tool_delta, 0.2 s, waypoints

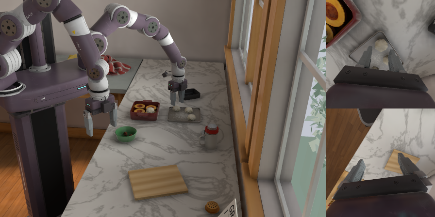R -217 634 1133, 0 100 0, 72 0 69, 94. L 85 795 1709, 0 100 0, 78 0 63, 47. Base. Camera 854, 1 44 90, 100 -1 0

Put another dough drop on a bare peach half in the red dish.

R500499500 L500500510499500500500 B500500500
